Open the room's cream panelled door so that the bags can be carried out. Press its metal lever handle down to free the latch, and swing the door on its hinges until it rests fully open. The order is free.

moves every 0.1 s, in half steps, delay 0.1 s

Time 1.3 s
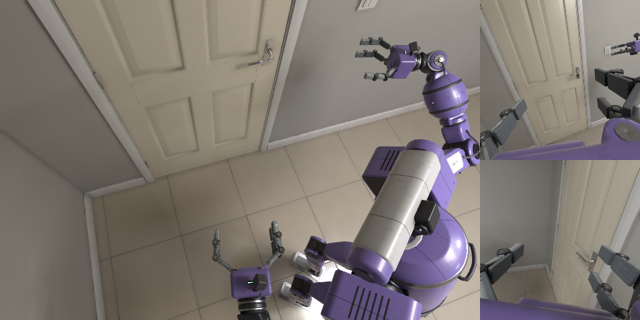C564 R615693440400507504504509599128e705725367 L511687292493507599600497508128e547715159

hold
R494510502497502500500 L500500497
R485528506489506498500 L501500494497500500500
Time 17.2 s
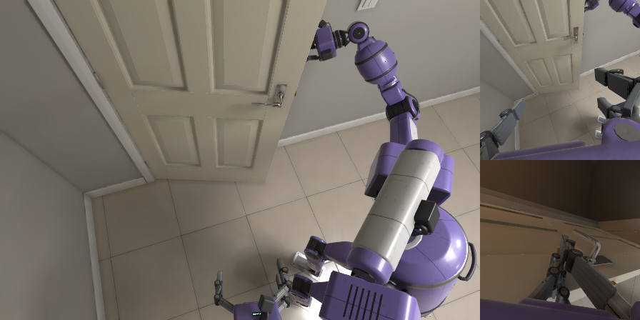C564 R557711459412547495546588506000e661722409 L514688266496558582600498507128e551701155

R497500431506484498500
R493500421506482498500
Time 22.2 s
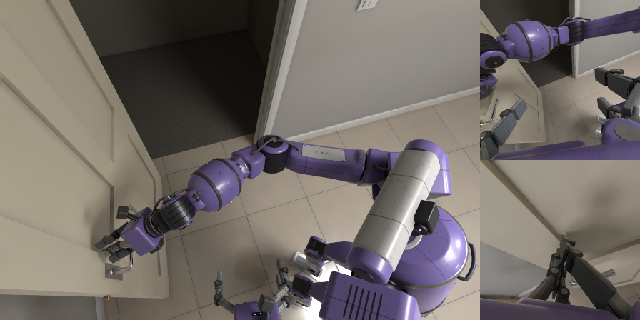C564 R419711279420551469511563577000e533699350 L514688266496558582600498507128e551701155

hold
hold
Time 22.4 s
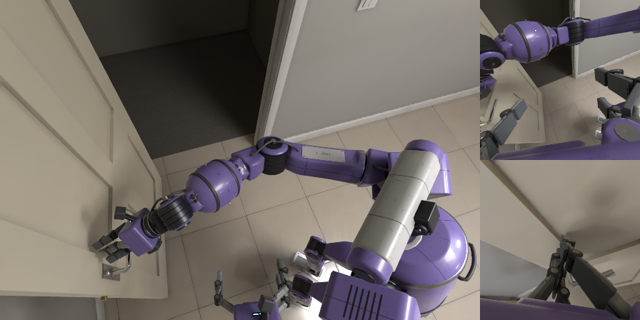C564 R418711280420551470512563577000e532699349 L514688266496558582600498507128e551701155

hold
hold
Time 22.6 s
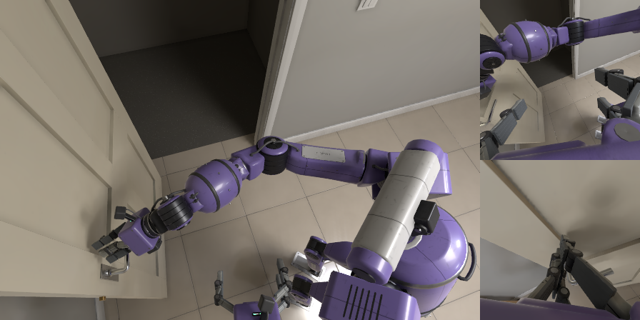C564 R418710280420551470512563576000e532699349 L514688266496558582600498507128e551701155

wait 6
R497500500
R494500499
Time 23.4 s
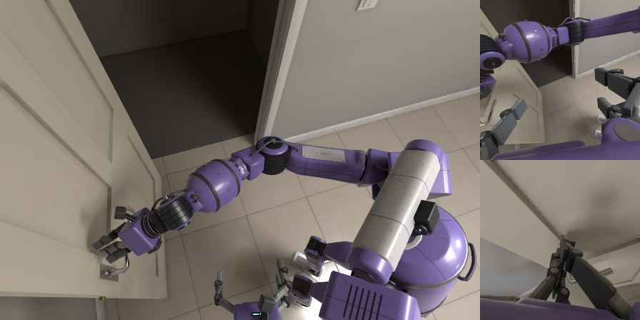C564 R418711280420551470512563576000e532699349 L514688266496558582600498507128e551701155

R490500497
R489500495501500502500
